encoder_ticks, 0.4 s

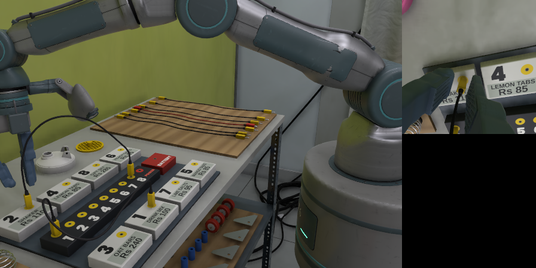R joints -6 60 47 8 77 -124, 751 114 938, -8 13 -99, -79 -61 -2, 21. Torso joints 164. Base. Camera 395 750 1283, 2 -93 -36, -100 -2 0
1977,2730,2585,2144,2921,638,21,164,0,0,2048

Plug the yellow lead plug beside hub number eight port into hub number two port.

2007,2625,2667,2153,2940,658,21,164,0,0,2048
